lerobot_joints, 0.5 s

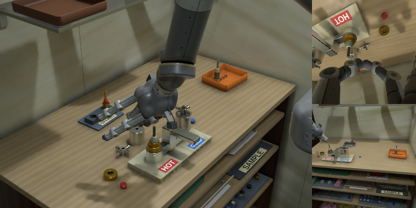R joints -49 48 -34 125 -13 -13 -14, 594 99 171, 50 -12 -86, 42 90 11, 0, tips 0 -16 173, 30 122 159, 0 7 172, -30 123 159. Torso joints 909. Camera -88 923 860, 53 -68 -51, -79 -61 0
{"j1.pos": -49.2, "j2.pos": 47.8, "j3.pos": -33.5, "j4.pos": 124.9, "j5.pos": -12.5, "j6.pos": -13.3, "j7.pos": -13.5, "grip.pos": 0, "thumb_x.pos": 0.0, "thumb_y.pos": -16.2, "thumb_z.pos": 172.9, "index_x.pos": 30.3, "index_y.pos": 122.0, "index_z.pos": 159.4, "middle_x.pos": 0.0, "middle_y.pos": 6.7, "middle_z.pos": 172.4, "ring_x.pos": -30.3, "ring_y.pos": 122.5, "ring_z.pos": 158.8, "t1.pos": 909.1}

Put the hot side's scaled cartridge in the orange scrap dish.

{"j1.pos": -59.6, "j2.pos": 54.9, "j3.pos": -43.2, "j4.pos": 133.3, "j5.pos": 2.5, "j6.pos": -30.0, "j7.pos": -16.5, "grip.pos": 15, "thumb_x.pos": 0.0, "thumb_y.pos": -24.0, "thumb_z.pos": 176.2, "index_x.pos": 30.3, "index_y.pos": 124.9, "index_z.pos": 157.2, "middle_x.pos": 0.0, "middle_y.pos": 21.3, "middle_z.pos": 178.6, "ring_x.pos": -30.3, "ring_y.pos": 126.3, "ring_z.pos": 155.1, "t1.pos": 908.9}
